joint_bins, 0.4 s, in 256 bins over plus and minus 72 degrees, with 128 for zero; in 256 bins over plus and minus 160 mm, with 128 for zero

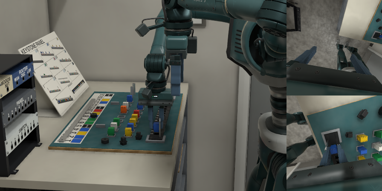R joints 96 20 -122 106 -93 60 -4, 388 -63 936, 0 0 -100, 100 0 0, 21. L joints -10 110 29 134 117 -89 50, 292 297 1181, 0 0 -100, 0 -100 0, 110. Torso joints 497. Base. Camera 216 1381 1487, 14 -95 -30, -99 -14 -2

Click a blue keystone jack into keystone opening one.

126 129 127 127 127 126 126 1 128 128 128 128 128 128 128 255 128 128 128 128
